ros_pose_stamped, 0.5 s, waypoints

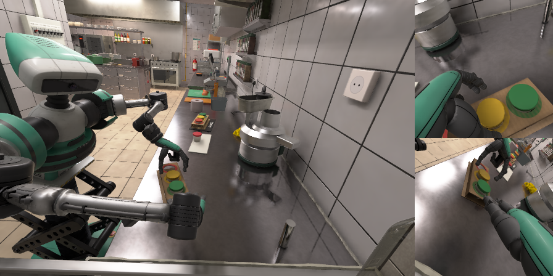R 619 -256 902, 4 10 -99, -17 98 9, 30, tips 56 104 75, 27 143 97, 5 154 102, -18 145 97, -40 123 85. L 512 15 895, 14 -34 -93, -91 -40 1, 78, tips 15 0 124, 24 -93 126, 6 -94 125, -10 -40 66, -21 -39 59. Base. Camera 693 -606 1345, -7 90 -43, 99 11 7
right_pose: {position: {x: 0.6194, y: -0.2558, z: 0.9020}, orientation: {x: -0.085, y: 0.995, z: 0.049, w: 0.024}}
right_gripper: {position: 0.0299}
right_thumb: {thumb_x: 0.0556, thumb_y: 0.1036, thumb_z: 0.0745}
right_index: {index_x: 0.0268, index_y: 0.1434, index_z: 0.0972}
right_middle: {middle_x: 0.0046, middle_y: 0.1537, middle_z: 0.1020}
right_ring: {ring_x: -0.0178, ring_y: 0.1450, ring_z: 0.0974}
right_little: {little_x: -0.0400, little_y: 0.1229, little_z: 0.0848}
left_pose: {position: {x: 0.5124, y: 0.0149, z: 0.8952}, orientation: {x: 0.823, y: -0.535, z: 0.155, w: 0.107}}
left_gripper: {position: 0.0780}
left_thumb: {thumb_x: 0.0149, thumb_y: -0.0003, thumb_z: 0.1244}
left_index: {index_x: 0.0237, index_y: -0.0930, index_z: 0.1257}
left_middle: {middle_x: 0.0064, middle_y: -0.0937, middle_z: 0.1252}
left_ring: {ring_x: -0.0098, ring_y: -0.0398, ring_z: 0.0660}
left_little: {little_x: -0.0211, little_y: -0.0392, little_z: 0.0591}
base: {forward: 0.0000, left: 0.0000, turn_left: 0.000}

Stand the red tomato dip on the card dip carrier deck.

right_pose: {position: {x: 0.6197, y: -0.2557, z: 0.9018}, orientation: {x: -0.082, y: 0.995, z: 0.052, w: 0.024}}
right_gripper: {position: 0.0297}
right_thumb: {thumb_x: 0.0550, thumb_y: 0.1045, thumb_z: 0.0746}
right_index: {index_x: 0.0268, index_y: 0.1435, index_z: 0.0971}
right_middle: {middle_x: 0.0046, middle_y: 0.1536, middle_z: 0.1021}
right_ring: {ring_x: -0.0169, ring_y: 0.1451, ring_z: 0.0975}
right_little: {little_x: -0.0401, little_y: 0.1228, little_z: 0.0847}
left_pose: {position: {x: 0.5150, y: 0.1154, z: 0.9278}, orientation: {x: 0.826, y: -0.531, z: 0.156, w: 0.107}}
left_gripper: {position: 0.0790}
left_thumb: {thumb_x: 0.0150, thumb_y: -0.0004, thumb_z: 0.1244}
left_index: {index_x: 0.0237, index_y: -0.0932, index_z: 0.1256}
left_middle: {middle_x: 0.0065, middle_y: -0.0941, middle_z: 0.1259}
left_ring: {ring_x: -0.0098, ring_y: -0.0398, ring_z: 0.0662}
left_little: {little_x: -0.0217, little_y: -0.0398, little_z: 0.0575}
base: {forward: -0.0002, left: 0.0004, turn_left: 0.000}
